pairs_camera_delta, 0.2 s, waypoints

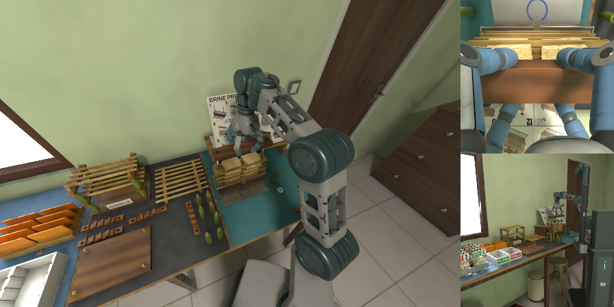R 54 -31 641, 0 71 70, -91 -29 29, 69, tips 0 -43 156, 43 0 157, 0 45 157, -45 0 157. Base. Head 25 45. Camera 706, 0 -71 -71

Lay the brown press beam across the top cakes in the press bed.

position x=-1 y=-4 z=+4 rotation rx=+0.4 ry=+0.0 rz=+0.1 grip=-14 thumb thumb_x=+0 thumb_y=+23 thumb_z=-8 index index_x=-37 index_y=+0 index_z=-15 middle middle_x=+0 middle_y=-38 middle_z=-16 ring ring_x=+38 ring_y=+0 ring_z=-16 | base forward=+0 left=+0 turn_left=+0.0
